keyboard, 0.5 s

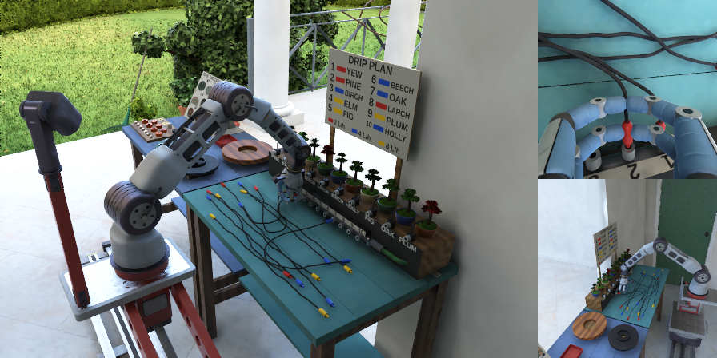R 78 889 1561, -12 97 21, -50 -24 83, 0, tips 18 -8 131, 18 5 131, -18 11 129, -18 -11 130. Base. Camera 915, 0 46 89, 100 0 0

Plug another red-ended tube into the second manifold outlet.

> d11 r2 w6
